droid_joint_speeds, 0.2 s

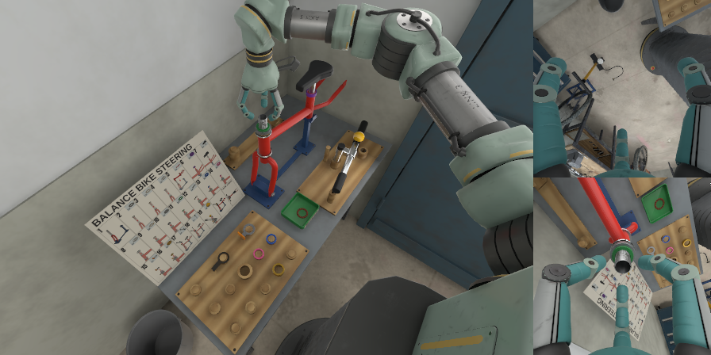R joints 101 47 -102 65 -115 107 48, 590 -404 390, 0 1 -100, -44 90 0, 47, tips 0 -32 147, 27 16 146, -27 16 147. L joints 135 58 -106 102 -114 137 -98, 408 349 594, 0 0 -100, 0 -100 0, 142, tips 0 82 147, 71 -41 147, -71 -41 147. Torso joints 481. Base. Camera 246 47 897, 34 -45 -82, -82 -57 -3

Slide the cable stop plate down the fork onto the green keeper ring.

[0.16, -0.08, -0.05, 0.12, 0.00, 0.17, -0.12, 0.66, 0.000, 0.000, 0.000, 0.000, 0.000, 0.000, 0.000, 0.000, 0.000, 0.00, 0.00, 0.00, 0.00, 0.00, 0.00, 0.00, 0.00, 0.000, 0.000, 0.000, 0.000, 0.000, 0.000, 0.000, 0.000, 0.000, 0.000, 0.000, 0.000, 0.00]
